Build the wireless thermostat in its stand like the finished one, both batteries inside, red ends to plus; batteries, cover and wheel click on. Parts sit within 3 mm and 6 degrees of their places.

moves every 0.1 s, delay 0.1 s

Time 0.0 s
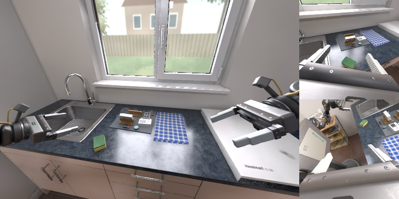C527 R548554307413550503515519597110e644561270 L405575346551535578578519440110e340590255

hold
R500498500 L500497500
R500491500e500491500 L500491500e500491500
R500483500e500483500 L500483500e500483500
R500476499e500477501 L500476499e499477500
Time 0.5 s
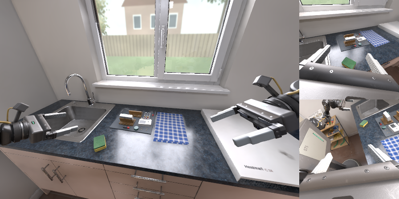C527 R548553307413550503515519597110e644561270 L405575346551535578578519440110e340589255

R500476499e499478502 L500475499e499476501
R500476500e499478501 L500476500e499476501
R500479501e500480500 L500480501e500479500
R500480500e500480499 L500481500e500481500
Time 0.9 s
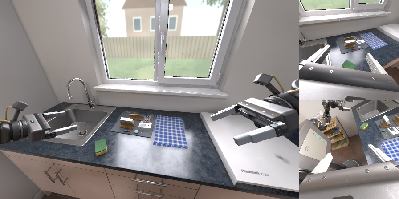C527 R548552307413550503515519597110e643560271 L405573346551535578578519440110e340588255

R500482500e500482499 L500482500e501483500
R500486500e501484498 L500486499e502486499
R500492500e501489497 L500492500e502492498
hold
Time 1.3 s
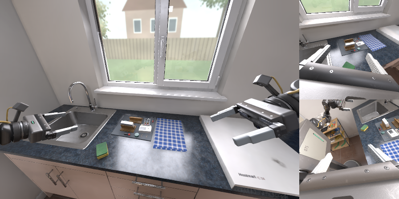C527 R548554307413550503515519597110e644561270 L405575346551535578578519440110e340590255

hold
R500500500
hold
hold
B501500504
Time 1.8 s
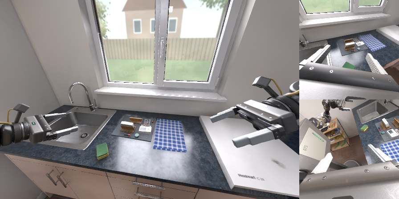C527 R548554307413550503515519597110e644561270 L405575346551535578578519440110e340590255

B505500514
L500500500 B509500527
L499501501 B513500538
R498501503 B516501548
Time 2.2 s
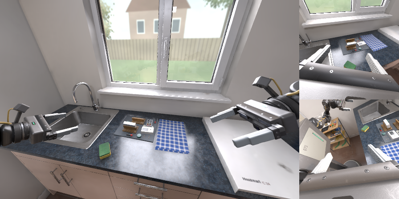C527 R548554307413550503515519597110e642561274 L404575346551535578578519441110e339590254

L498501501 B519501557
L498500500 B521501564
R499499500 B523502571
B525502576
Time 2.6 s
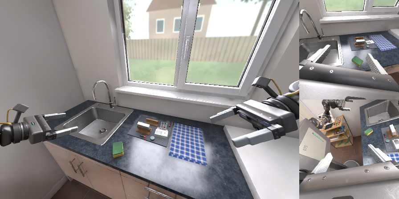C527 R548554307413550503515519597110e642561276 L404575346551535578578519440110e339590251

R498500501 L499501500 B526502576
B526502577
B526502578
L499499499 B524502573
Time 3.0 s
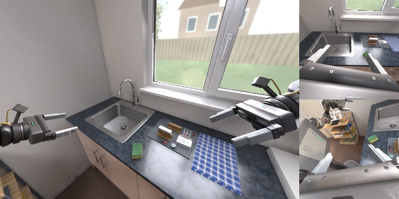C527 R548554307413550503515519597110e642561276 L404576346551535578578519440110e339590251

B523502567
L500499499 B521502562
B518501554
B514501543
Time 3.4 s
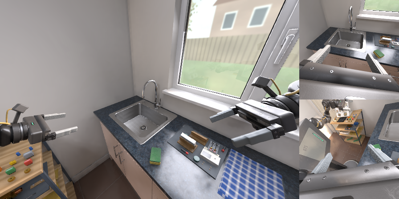C527 R548554307413550503515519597110e643561273 L404575346551535578578519440110e340590253

L501499499 B512501535
R502499497 B508501524
L502499499 B504501511
L502499500
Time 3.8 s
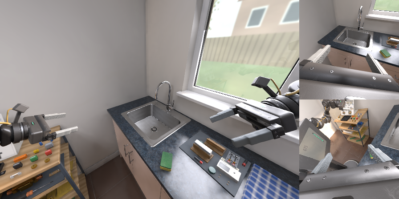C527 R548554307413550503515519597110e644561270 L404576346551535578578519440110e341590254

L502499499
hold
R500500500
hold
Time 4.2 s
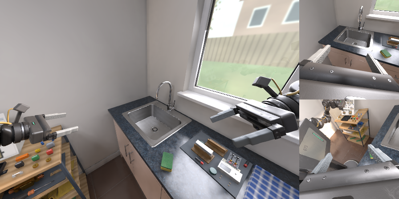C527 R548554307413550503515519597110e643561270 L405575346551535578578519440110e340590255

hold
hold
hold
R504513505500500500460
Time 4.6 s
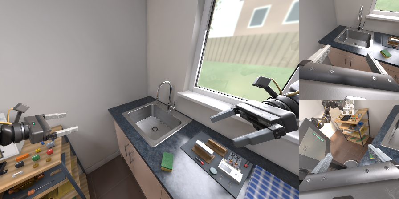C527 R548554307413550503515519597110e644561270 L405575346551535578578519440110e340590255

R507527511500501499460
R512541516500505498460
R517548520501509497460
R520554522501513495460
